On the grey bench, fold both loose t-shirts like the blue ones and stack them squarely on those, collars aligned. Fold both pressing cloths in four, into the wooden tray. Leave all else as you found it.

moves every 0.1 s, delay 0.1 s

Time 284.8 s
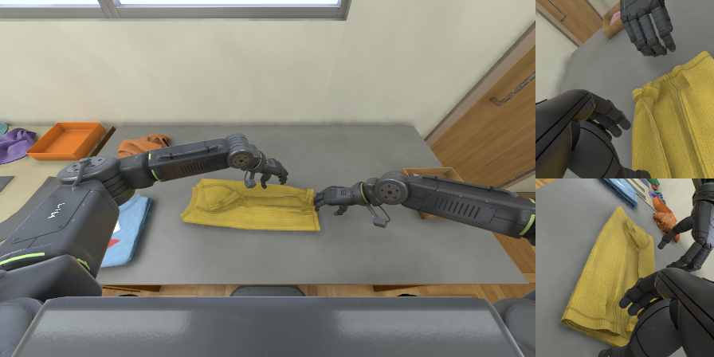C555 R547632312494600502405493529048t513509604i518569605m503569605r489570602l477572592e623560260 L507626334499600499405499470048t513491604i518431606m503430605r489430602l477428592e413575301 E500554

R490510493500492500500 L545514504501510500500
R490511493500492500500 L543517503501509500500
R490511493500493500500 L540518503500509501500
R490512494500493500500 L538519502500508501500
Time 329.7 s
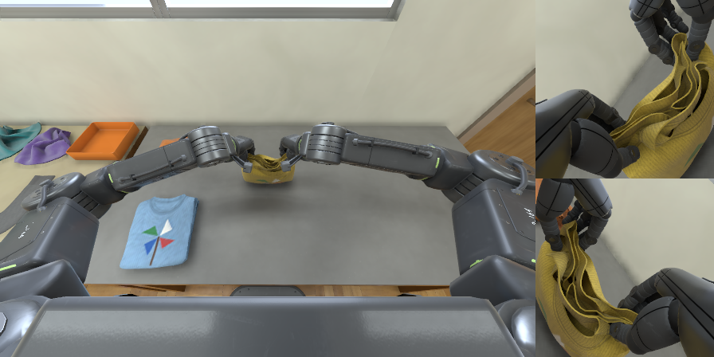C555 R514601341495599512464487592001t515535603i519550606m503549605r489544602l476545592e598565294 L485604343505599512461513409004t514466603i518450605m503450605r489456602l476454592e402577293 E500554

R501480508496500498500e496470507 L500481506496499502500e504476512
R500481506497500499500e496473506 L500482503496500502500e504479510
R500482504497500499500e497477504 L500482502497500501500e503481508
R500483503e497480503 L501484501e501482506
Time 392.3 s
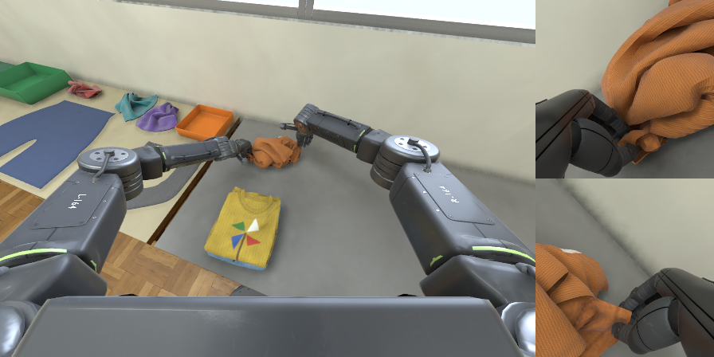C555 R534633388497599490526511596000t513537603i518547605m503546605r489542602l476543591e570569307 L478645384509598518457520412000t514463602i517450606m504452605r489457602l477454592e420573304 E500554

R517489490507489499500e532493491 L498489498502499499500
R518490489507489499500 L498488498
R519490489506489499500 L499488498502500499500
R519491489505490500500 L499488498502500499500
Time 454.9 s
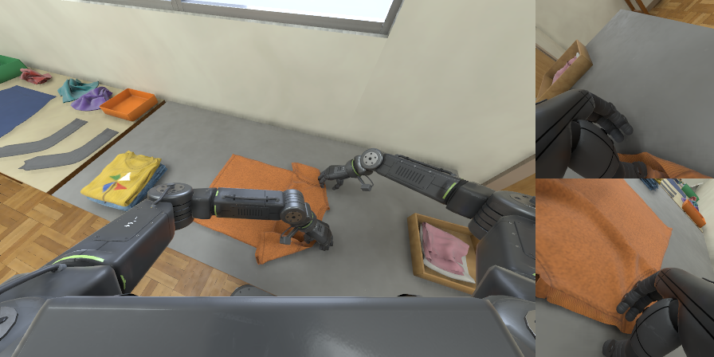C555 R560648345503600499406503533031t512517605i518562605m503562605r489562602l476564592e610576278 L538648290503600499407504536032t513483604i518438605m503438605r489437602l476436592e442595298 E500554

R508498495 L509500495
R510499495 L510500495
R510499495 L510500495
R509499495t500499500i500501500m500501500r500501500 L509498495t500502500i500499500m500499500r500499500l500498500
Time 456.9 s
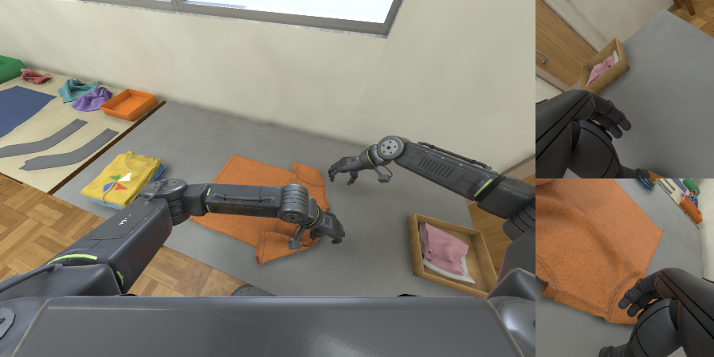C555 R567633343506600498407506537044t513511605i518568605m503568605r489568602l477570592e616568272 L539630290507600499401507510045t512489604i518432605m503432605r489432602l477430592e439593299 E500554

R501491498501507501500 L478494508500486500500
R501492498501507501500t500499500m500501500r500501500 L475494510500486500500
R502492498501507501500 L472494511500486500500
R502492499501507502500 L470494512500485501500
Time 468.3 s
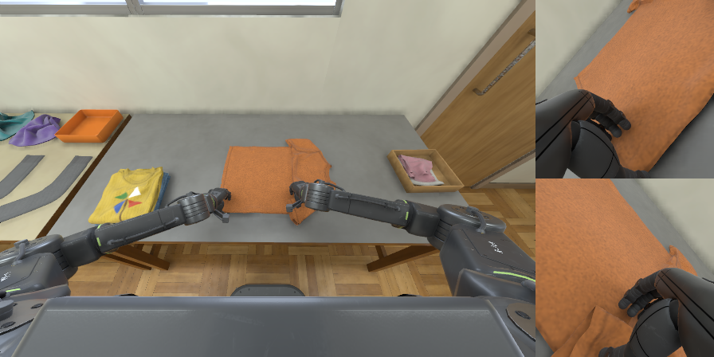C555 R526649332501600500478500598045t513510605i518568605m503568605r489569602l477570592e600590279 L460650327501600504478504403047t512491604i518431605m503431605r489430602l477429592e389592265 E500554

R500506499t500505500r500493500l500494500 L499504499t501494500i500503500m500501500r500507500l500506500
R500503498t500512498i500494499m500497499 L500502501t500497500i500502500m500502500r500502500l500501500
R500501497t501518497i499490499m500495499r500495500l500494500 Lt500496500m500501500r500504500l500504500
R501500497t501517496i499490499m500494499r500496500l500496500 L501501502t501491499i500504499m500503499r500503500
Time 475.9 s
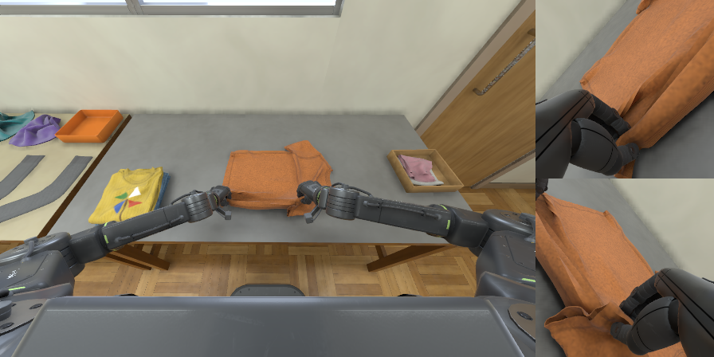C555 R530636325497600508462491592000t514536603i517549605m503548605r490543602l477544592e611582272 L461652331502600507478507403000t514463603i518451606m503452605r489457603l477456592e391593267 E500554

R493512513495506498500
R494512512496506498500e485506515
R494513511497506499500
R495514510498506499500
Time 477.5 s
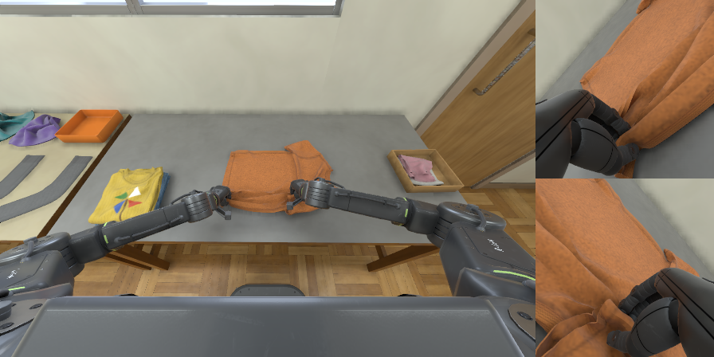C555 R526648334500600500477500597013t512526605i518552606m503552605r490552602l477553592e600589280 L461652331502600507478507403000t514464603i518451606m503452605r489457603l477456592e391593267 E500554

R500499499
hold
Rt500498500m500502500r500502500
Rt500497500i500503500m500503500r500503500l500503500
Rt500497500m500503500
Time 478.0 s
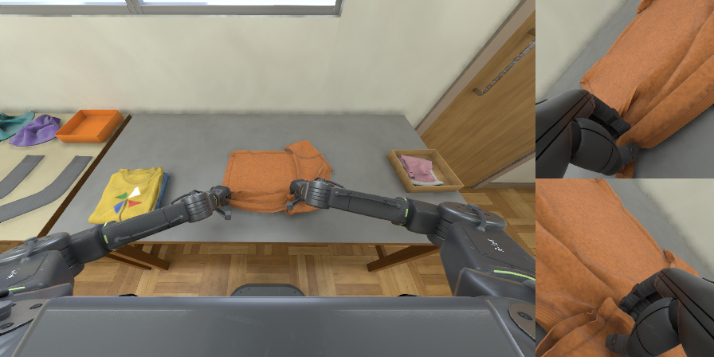C555 R526648334500600500477500597019t512523605i518555605m503555605r490556602l477557592e600589280 L461652331502600507478507403000t514464603i518451606m503452605r489457603l477456592e391593267 E500554

hold
Rt500498500m500502500r500502500l500502500
R499499499t500497500i500503500m500503500r500503500l500503500
Rm500503500r500503500
hold
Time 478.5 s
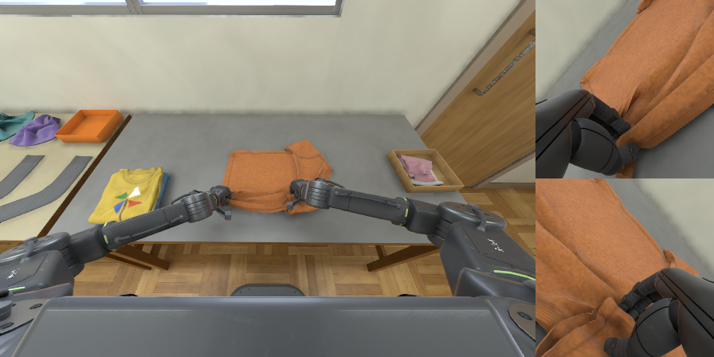C555 R526648334500600500477500597026t512520605i518559605m503559605r490559602l477561592e600589280 L461652331502600507478507403000t514464603i518451606m503452605r489457603l477456592e391593267 E500554

R500499500
hold
Rt500497500i500502500m500502500r500502500l500502500
R500499499t500496500i500503500m500503500r500503500l500503500
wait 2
R500498499
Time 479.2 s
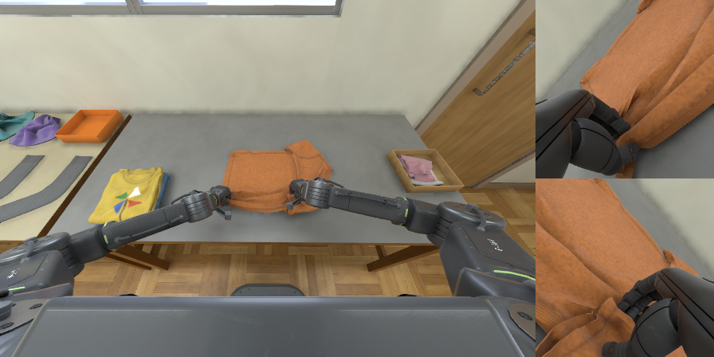C555 R526648334500600500477500597035t512516605i518563605m503563605r490563602l477565592e600589280 L461652331502600507478507403000t514464603i518451606m503452605r489457603l477456592e391593267 E500554

R500495499
R500491499
R500487499
R500484499
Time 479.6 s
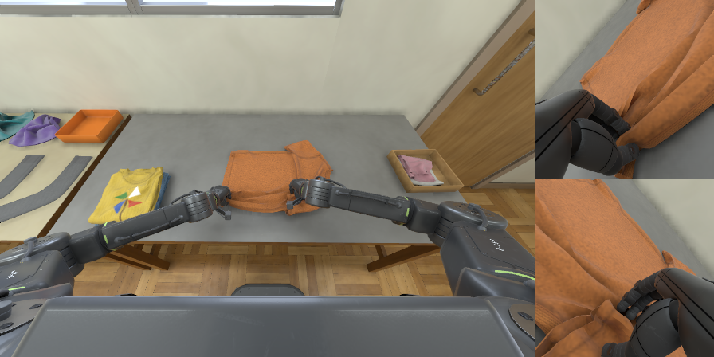C555 R526646334500600500477500597035t512515605i518563605m503563605r490564602l477565592e600589281 L461652331502600507478507403000t514464603i518451606m503452605r489457603l477456592e391593267 E500554

R500482500
R500482499
R500484499
R500486499
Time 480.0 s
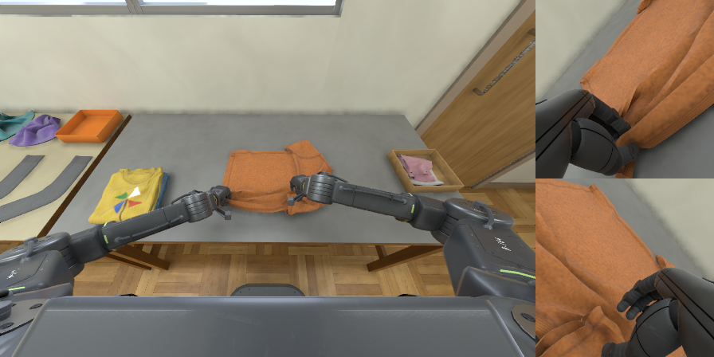C555 R526641334500600500477500597035t512515605i518563605m503563605r490564602l477565592e601587281 L461652331502600507478507403000t514464603i518451606m503452605r489457603l477456592e391593267 E500554

R500491500
R500495500
hold
hold
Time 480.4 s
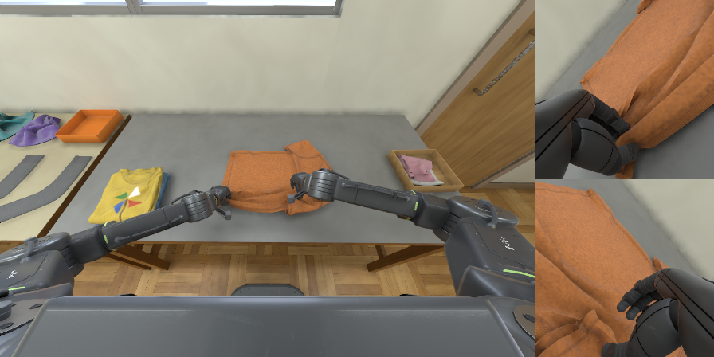C555 R526638334500600500477500597035t512515605i518563605m503563605r490564602l477565592e601586282 L461652331502600507478507403000t514464603i518451606m503452605r489457603l477456592e391593267 E500554

hold
R498500499500501500500t501501500i500499500m500499500r500499500
R495501499500503500500t501502500i500498500m500498500r500498500l500499500
R493503499500505500500t501506500i499497500m500499500l500498500
R493505499500506500500t500503500m500498500r500498500l500500499
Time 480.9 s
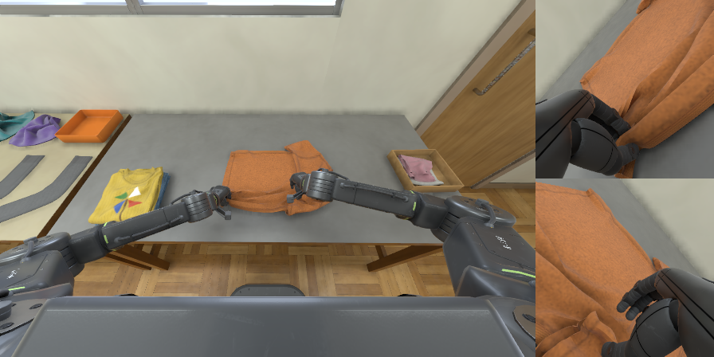C555 R525638334500600500479500598033t513517605i518562605m503562605r490562602l477565592e601586282 L461652331501600507478507403000t514464603i518451606m503452605r489457603l477456592e391593267 E500554

R494508499500506500500t500504500i500498500r500498500l500498500e490506505
R495509499500506500500t500508498i500495499m500497499l500498500
R497511499500505500500t499500500i500499500m500498500
R498513499t500498500r500499500l500498500
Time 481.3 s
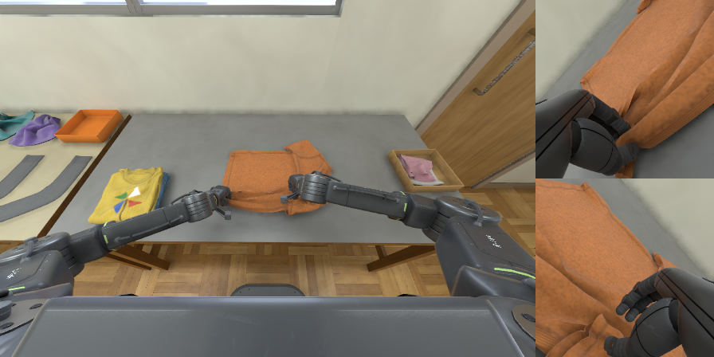C555 R523641334500600500486500599023t513523604i518558605m503560605r490560602l477562592e598588283 L461651331502600507478507403000t514464603i518451606m503452605r489457603l477456592e391593267 E500554

R499514499
R500513499t500501500i500498500m500498500r500497500l500498500
R500508499501500500500t500503500m500499500l500498500
Rt501508498i500496499m500499499r500496500l500496500
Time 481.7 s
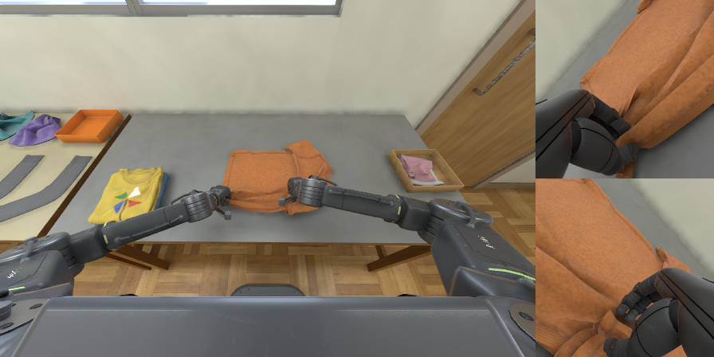C555 R523645334500600500487500599024t513521604i517558605m503558605r490558602l477560592e596590283 L461651331502600507478507403000t514464603i518451606m503452605r489457603l477456592e391593267 E500554

R500501500502500500500t500502500i500497500m500497500
Rt500503500i500498500m500499500r500496500l500495500
Rt499498501i500500501l500498500
R500499500501500500500t500502500i500496500m500496500r500496500l500496500
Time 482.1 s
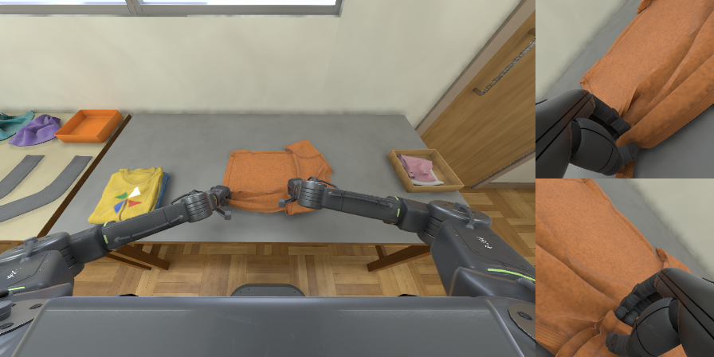C555 R523646334500600501487499599018t513525604i517555605m503556605r490554602l477555592e596591282 L461651331502600507478507403000t514464603i518451606m503452605r489457603l477456592e391593267 E500554

R500499500501500500500t500503500i500495500
R500499500502500500500i500494500m500496500r500496500l500495500
Rt500503500m500496500r500497500
Rt500503500i500495500m500496500r500495500l500495500
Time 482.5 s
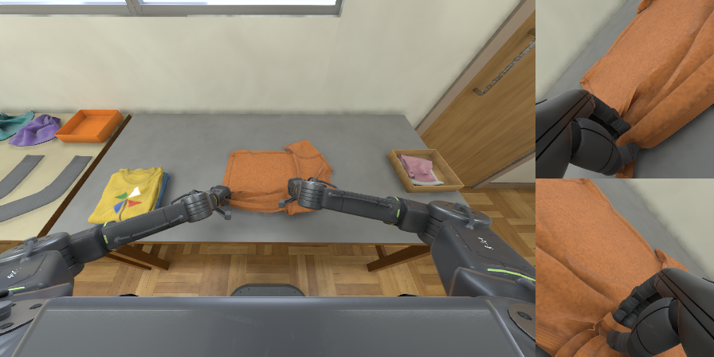C555 R523646334500600503487497599010t513528604i517549606m503552605r490549602l476551592e596591282 L461651331502600507478507403000t514464603i518451606m503452605r489457603l477456592e391593267 E500554

R500500500501500500500t500503500i500494499m500496500r500494500l500494500
Rt500503500i500494499m500495500r500494500l501494500
R500500500501500500500t500503500i500495499m500495500r500494500l501494500
Rt499504500i500496500m500495500r500494500l501494500
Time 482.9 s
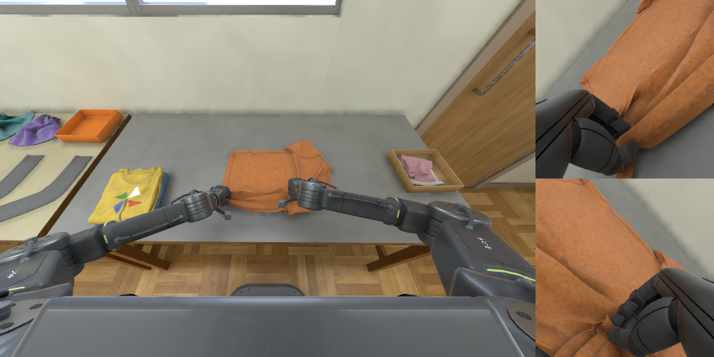C555 R523646334500600504487496599002t513531604i517544605m503547605r490544603l477545592e596591282 L461651331502600507478507403000t514464603i518451606m503452605r489457603l477456592e391593267 E500554

Rm500495500
R500499499t500506500i500495499m500495500
R501496497501499500500t500506500m500495500
R502493494501497500500t500507499
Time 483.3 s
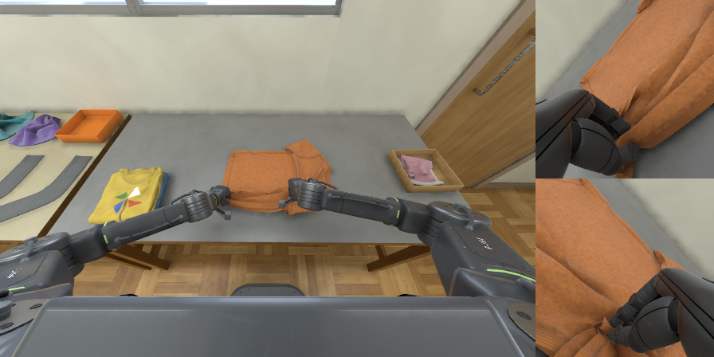C555 R523646334500600504487496599000t512531605i518542606m503542606r490539603l477540592e596591282 L461651331502600507478507403000t514464603i518451606m503452605r489457603l477456592e391593267 E500554

R503490492501495501500t501508498m500497499
R503487490501494501500t502515495i499492497m501495497
R503486490501493501500t502522491i498488495m501493496
R503485489501493500500t503523490i498487494
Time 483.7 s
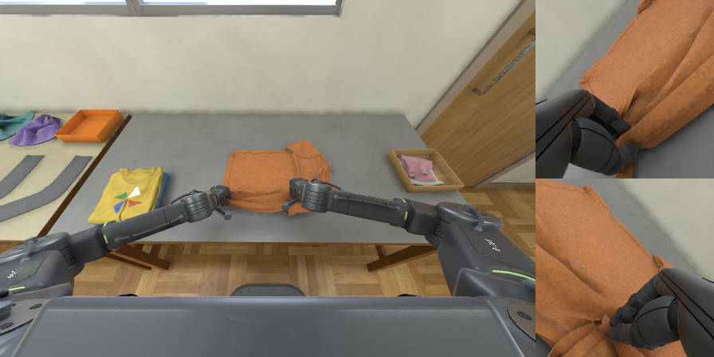C555 R524642332499600506481494598000t512533606i517542605m504541606r490538603l477540592e600589280 L461651331502600507478507403000t514464603i518451606m503452605r489457603l477456592e391593267 E500554

R503486490501493500500
R503488492501494500500t504523491
Ri498488495
R501496497
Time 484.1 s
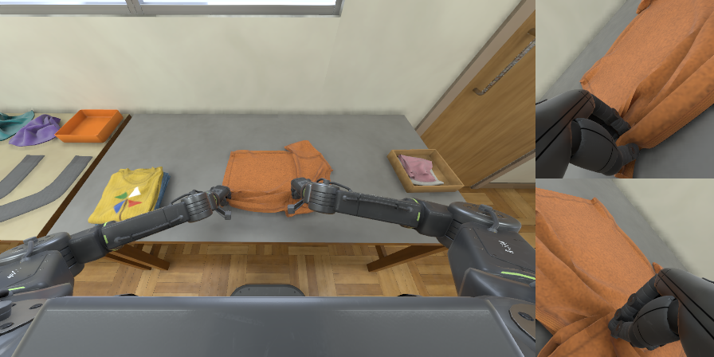C555 R525638329498600507474493596000t512537604i518538604m503543607r490538603l477540592e603587279 L461651331502600507478507403000t514464603i518451606m503452605r489457603l477456592e391593267 E500554

hold
hold
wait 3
R501498500 L499500497
R502496500 L499499495501500500500
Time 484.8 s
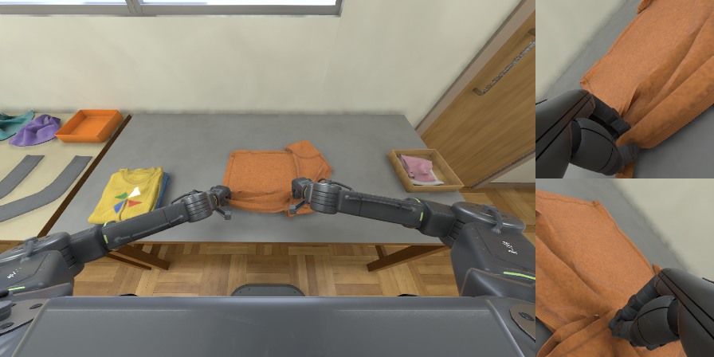C555 R525638329498600507474493596000t512537605i518538604m503543607r490538603l477540592e603586279 L461651331501600507478507403000t514464603i518451606m503452605r489457603l477456592e391593267 E500554

R504494501500499500500t502513495i499495498m500494497r500502500l499502500 L498499492
R505493502t502506498i499500500m500497498r500503500l498506501 L498498490502500500500
R506492503t501494500i500509501m500506499r500508500l500508500 L498497489502500499500
R507491503500499500500t501499500i500503501m501500498r500503500l500503499 L498497489502500499500
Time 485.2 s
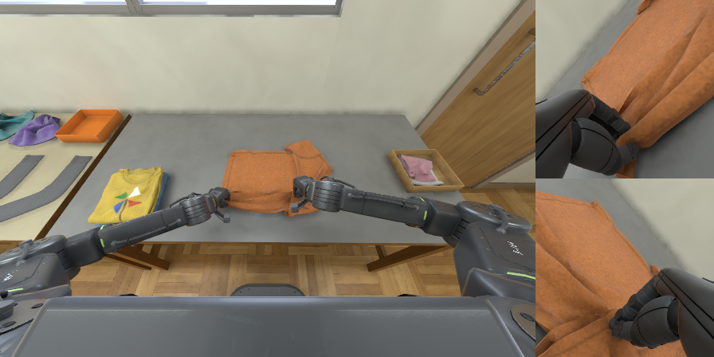C555 R526636330498600506473493596000t511537605i518540605m502543607r490540602l476543593e604585278 L460651328502600508478508403000t514464603i518451606m503452605r489457603l477456592e390593265 E500554

R508491504t502493500i500509501m501505498r500507500l501505499e507489500 L498497490
R509490504500498500500t501497500i500503500m501502499r500503500l500503500 L498498491501500500500
R510490505t501493500i500509500m500507500r500507499l500507500 L499498493499500500500t500492497i499509497m500503499r500498500l500499500
R511490506500498500500t500498500i500502500m500502501r500503500l500503500 L500498495497500501500t499502500i500503499m500499500r500494500l500496500
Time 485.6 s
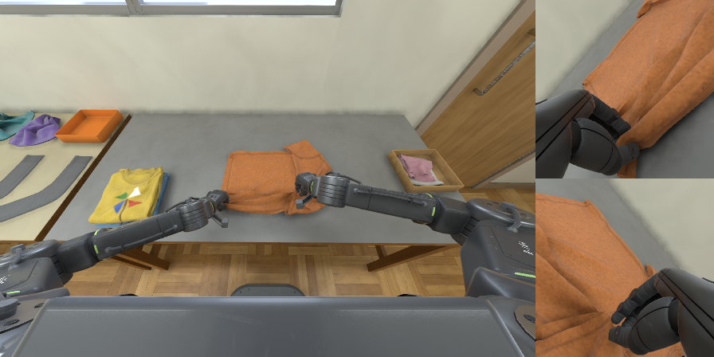C555 R529633331498600506472493596004t513531604i518547606m504548605r490547602l477549592e606582278 L459650326502599510478510403000t514464603i518451606m503453605r489457603l477456592e388592263 E500554

R512490507t500494500i500506500m500506501r500507500l500506500 L500499496t498509502i500498500m500496501r501493500l500493500
R513491507501498500500t500498500i499501499m500502500r500503500l500503500 L499498496i500499500r500493500
R514491508t500494500i500505500m500505500r500506500l500506500 Lt499513501i500493499m500493500r500492500l500493500
R514492509500498500500t500498500i500501500m500501500r500501500l500502500 L499498496t500504501i500498500m500498500r500497500l500496500
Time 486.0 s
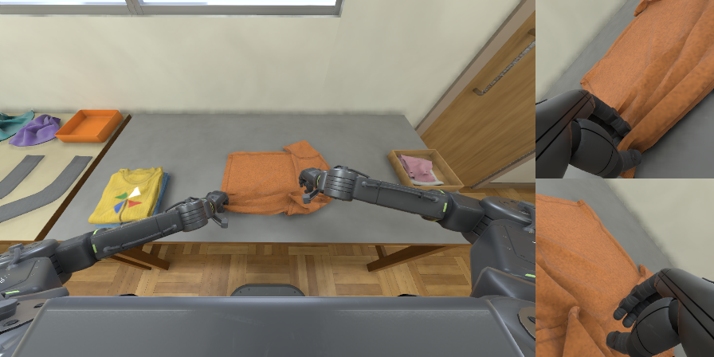C555 R533630334498600507470493595014t513526605i518553605m504553605r490554602l477555592e610578277 L459650324501600507478507403012t513473604i518449605m503448605r489449602l477448592e388592263 E500554

R515493509500498500500t500495500i500505500m500505500r500505500l500505500 L500499496t500506500i500493500m500494500r500493500l500493500
R516495510t500498500i500502500m500502500r500501500l500502500 L500499496t500501500i500498500m500498500r500497500l500496500
R517496511500498500500t500495500i500505500m500505500r500505500l500505500 L500499496t500507500i500493500m500493500r500492500l500492500
R518498511t500498500i500502500m500502500r500502500l500502500 L499497496t500501500i500499500m500499500r500499500l500498500
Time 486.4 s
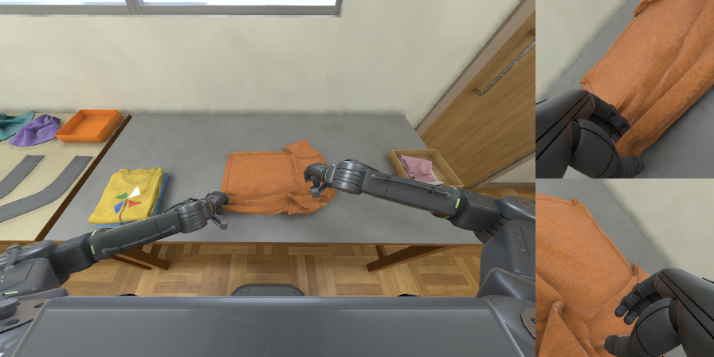C555 R538628337498600507468493594021t513522605i518556605m504557605r489557602l477559592e612576275 L459650323501600507478507403021t513477605i518444605m503444605r489443602l477443592e388592263 E500554

R518499511500498500500t500496500i500504500m500504500r500504500l500504500 L499492497t500506500i500494500m500494500r500494500l500494500
R519500512501498500500t500498500i500502500m500501500r500501500l500501500 L499485498t500501500i500499500m500499500r500499500l500499500
R519499513501498500500t500496500i500504500m500504500r500504500l500504500 L500478499t500506500i500494500m500494500r500494500l500494500
R520499514501498500500t500498500i500502500m500502500r500502500l500502500 L500474499t500502500i500499500m500499500r500499500l500499500
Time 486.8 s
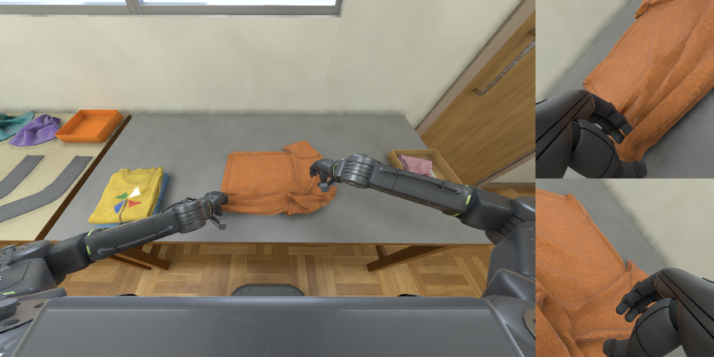C555 R544628341498600507466493594028t512519604i518560606m503560605r489560602l477562592e614573274 L459647323501600507478507403030t512482605i518439605m503439605r489439603l477438592e387591262 E500554

R520499515t500496500i500503500m500504500r500504500l500504500 L500474500500501500500t500505500i500495500m500495500r500496500l500495499
R521499515501498500500t500498500m500502500r500502500l500502500 L499477501500502500500t500502500i500499500m500499500r500499500l500499499e495487506
R521499515t500497500i500503500m500503500r500503500l500503500 L498479505500503500500t500504500i500496500m500496500r500497500l500496500
R521499515501498500500 L496481511500504500500t500502500i500499500m500499500l500498500
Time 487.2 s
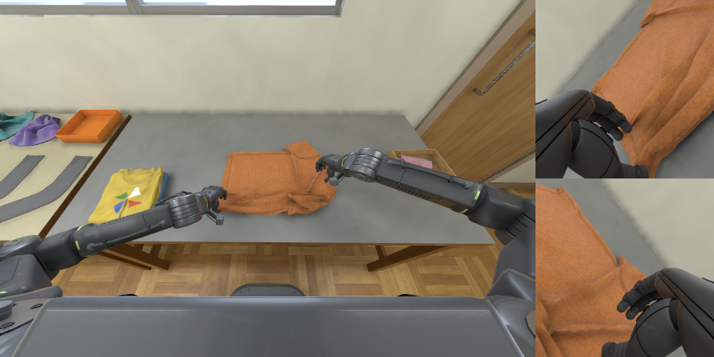C555 R551628346498600507464492593035t512516604i518563606m503564605r489564602l477566592e615571272 L459639323502600507477507403038t512486605i518436605m503436605r489435603l476434591e385588263 E500554

R521499515t500497500i500503500m500502500r500503500l500503500 L493482518501504500500t500503500i500497500m500497500r500497500l501497500
R521499515500498500500r500502500 L491484524501504499500
R520499515t500497500i500502500m500502500r500502500l500502500 L489486530501504499500i500498500r500498500l500498500
R519499515500499500500 L486487536501504500500t500502500i500498500m500498500r500498500
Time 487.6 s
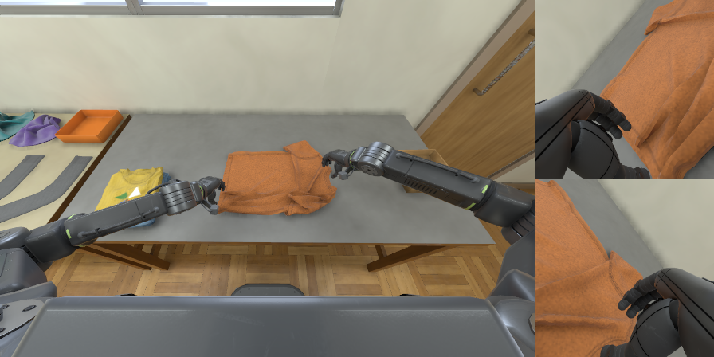C555 R558628351497600507462492592041t512513604i518566606m503566606r489567602l476569592e616569272 L457634329502600507473508404043t512489605i518433605m503433606r489433603l477431592e384583266 E500554

R518499514501499500500t500498500i500502500m500502500r500502500l500502500 L485489541501504500500l500499500
R518499513t500498500i500502500m500502500r500502500 L484491543501504500500l500499500
R517500512501499500500e500494503 L484493542501504500500
R515499511t501498500i500502500m500502500r500502500l501501500 L484495541501503500500t500501500i500499500m500499500r500499500l500499500
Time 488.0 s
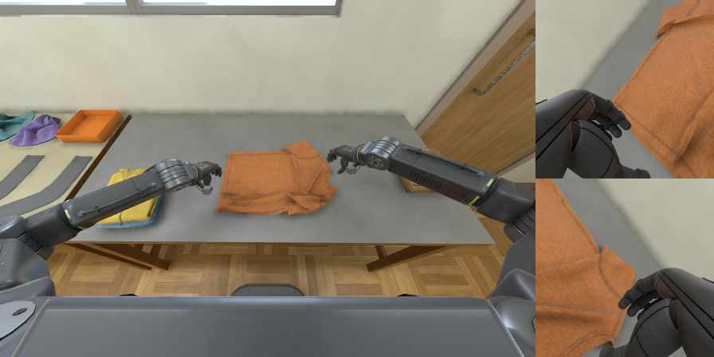C555 R564628356497600507460492591045t512510604i518568606m503568605r489569602l476571592e617568272 L452630343503600508468508406046t512490605i518431605m503431605r489431603l477429592e384580270 E500554

R513499510501499500500r500501500 L486496537501503500500
R511499508 L488497532
R507499505500499500500 L492498520
L496499510
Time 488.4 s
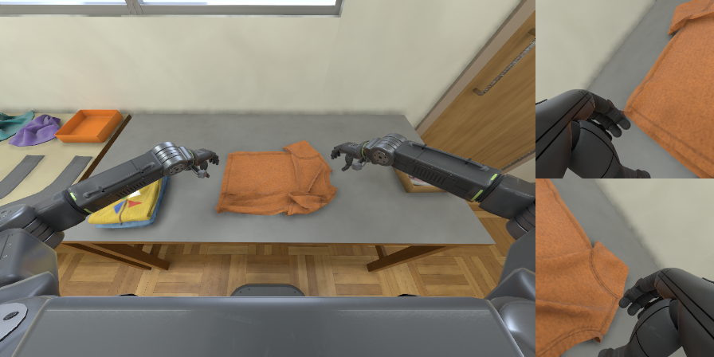C555 R568628359497600508459491591048t513509604i518570606m503570605r489570602l477572592e616567273 L448629355503600508465508407048t512491605i518431605m503430605r489430603l477428592e386579274 E500554

R501499500
hold
hold
hold
B507499500
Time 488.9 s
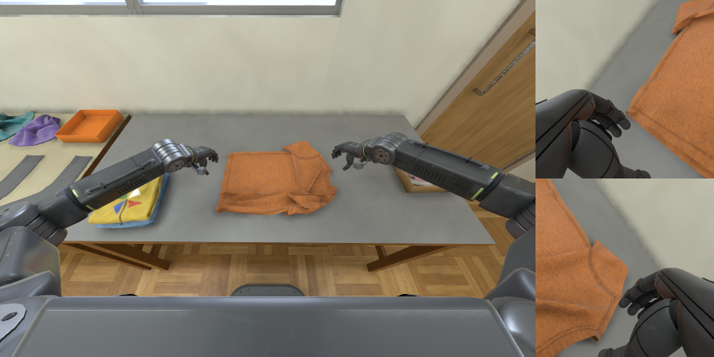C555 R569628360497600508459492591048t513509604i518570606m503570605r489570602l477572592e616566273 L447629357503600508465509407048t512491605i518431605m503430605r489430603l477428592e387579276 E500554

B518498500
B531497500
B541496500
B547495500
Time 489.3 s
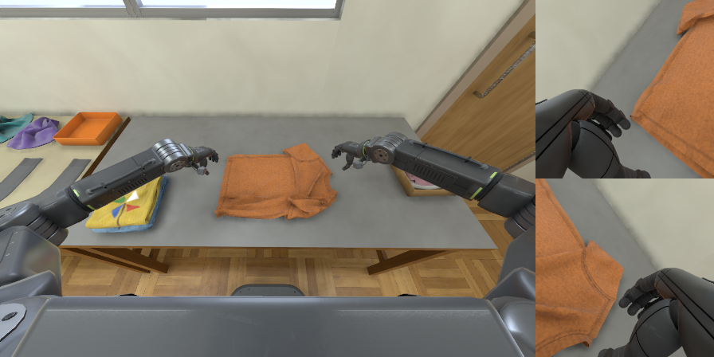C554 R569627361497600508459491591048t513509604i518570606m503570605r489570602l477572592e616567276 L447629358503600509465509407048t512491605i518431605m503430605r489430603l477428592e387580278 E500554

B548495500
B545495500
B538496499
B528497499
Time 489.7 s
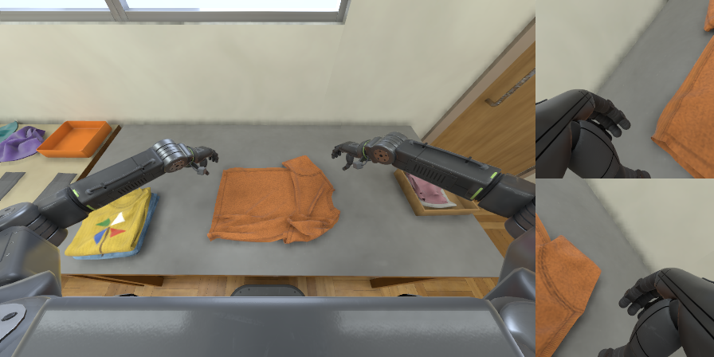C555 R568628360497600508459492591048t513509604i518570606m503570605r489570602l477572592e616566272 L447630356503600508465509407048t512491605i518431605m503430605r489430603l477428592e387579275 E500554

B516498500
hold
hold
hold
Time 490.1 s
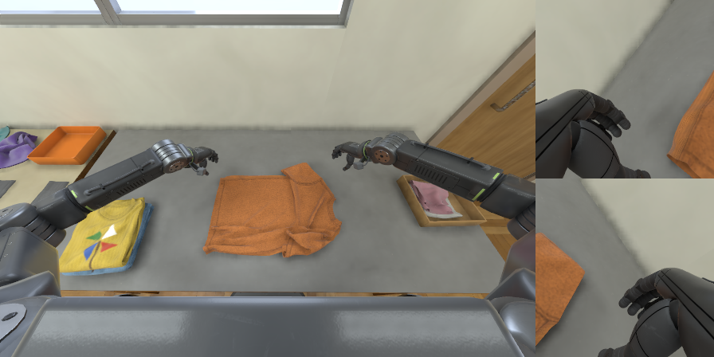C555 R568628359497600508459492591048t513509604i518570606m503570605r489570602l477572592e616566272 L447629356503600508465509407048t512491605i518431605m503430605r489430603l477428592e387579274 E500554

hold
hold
hold
hold
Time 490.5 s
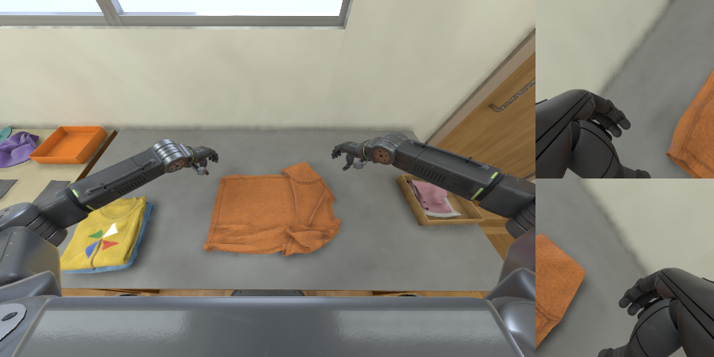C555 R569628360497600508459492591048t513509604i518570606m503570605r489570602l477572592e616566273 L447629357503600508465509407048t512491605i518431605m503430605r489430603l477428592e387579276 E500554

hold
hold
hold
hold
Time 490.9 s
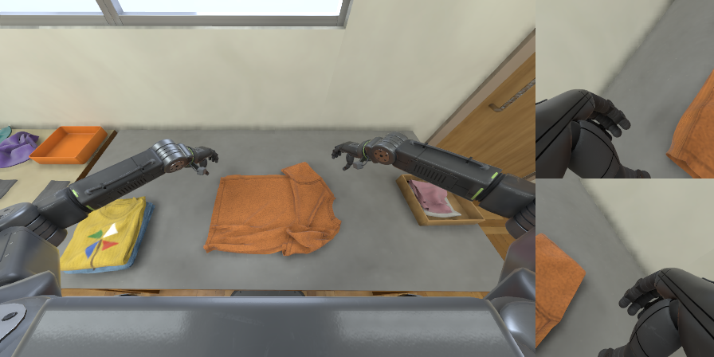C555 R569628360497600508459491591048t513509604i518570606m503570605r489570602l477572592e616566273 L447629357503600509465509407048t512491605i518431605m503430605r489430603l477428592e387579276 E500554

B495501500
B483502500
B469503499
B460504499
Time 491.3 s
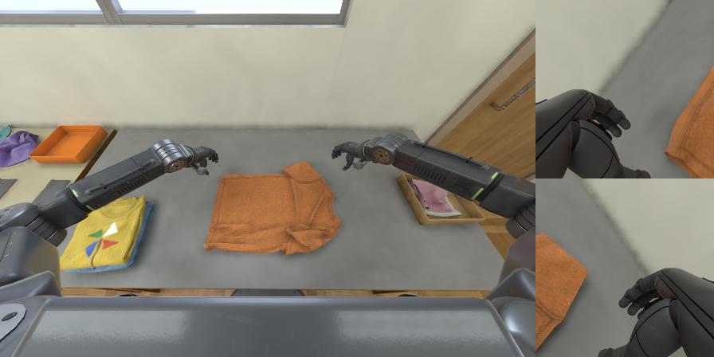C555 R568629359497600507459492591048t513509604i518570606m503570605r489570602l477572592e616566268 L447630355503600508465508407048t512491605i518431605m503430605r489430603l477428592e386579271 E500554

B462504499
B475503500
hold
hold
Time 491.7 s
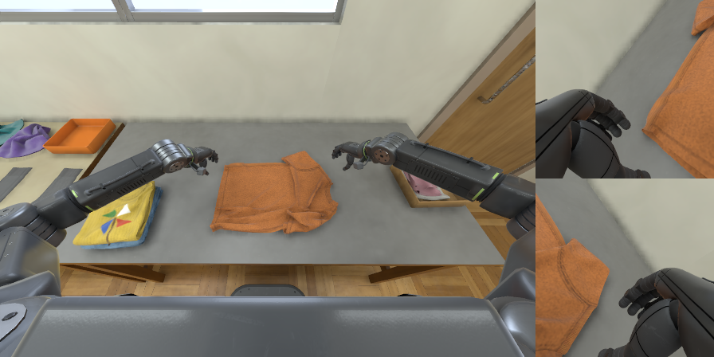C554 R569627361497600509459491591048t513509604i518570606m503570605r489570602l477572592e617567277 L447628358503600509465510407048t512491605i518431605m503430605r489430603l477428592e387580279 E500554

hold
hold
hold
hold
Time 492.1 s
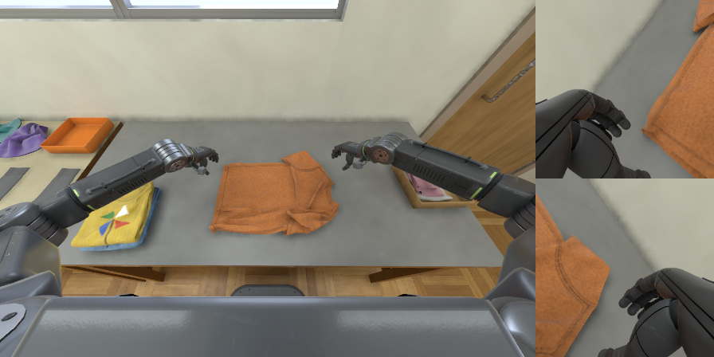C555 R568628360497600507459492591048t513509604i518570606m503570605r489570602l477572592e616566272 L447630356503600508465508407048t512491605i518431605m503430605r489430603l477428592e387579274 E500554

hold
hold
hold
hold
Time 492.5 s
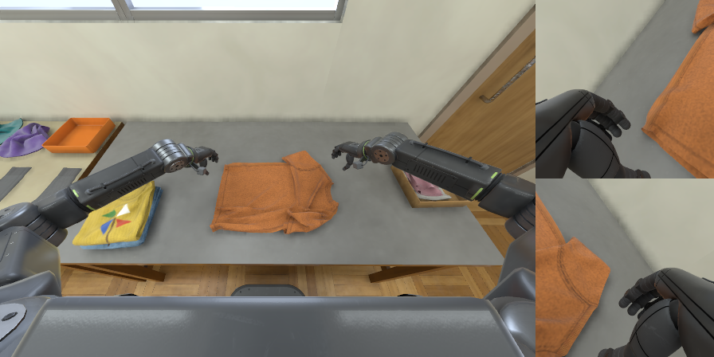C555 R568628360497600508459492591048t513509604i518570606m503570605r489570602l477572592e616566273 L447629357503600508465509407048t512491605i518431605m503430605r489430603l477428592e387579275 E500554

hold
hold
hold
R500498499 L500498500
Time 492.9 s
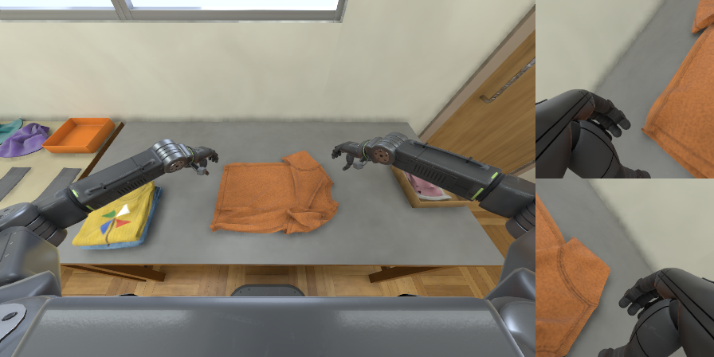C555 R569628360497600508459491591048t513509604i518570606m503570605r489570602l477572592e616566273 L447629357503600509465509407048t512491605i518431605m503430605r489430603l477428592e387579276 E500554

R500492499e499493501 L500492499e501493501
R500483499e499484501 L500483499e501484501
R500474499e499476501 L500474498e501476501
R499467499e500471501 L500467499e500471501
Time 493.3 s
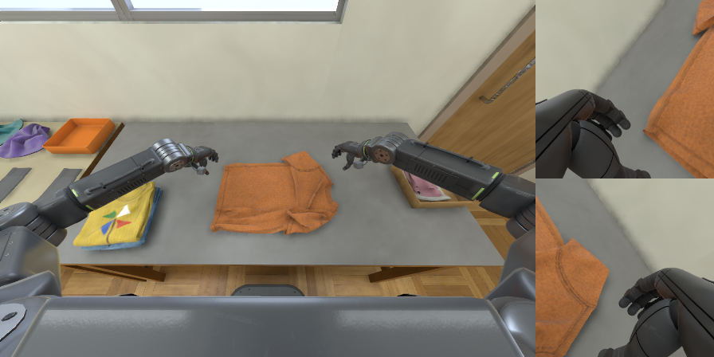C555 R569628360497600508459492591048t513509604i518570606m503570605r489570602l477572592e616565273 L447629357503600508465509407048t512491605i518431605m503430605r489430603l477428592e387578275 E500554

R499465499e500471501 L500466499e500470501
R500467499e500471501 L499468499e500471501
R500471499e499473501 L499471499e501473501
R500472499e499473501 L500472499e501473501
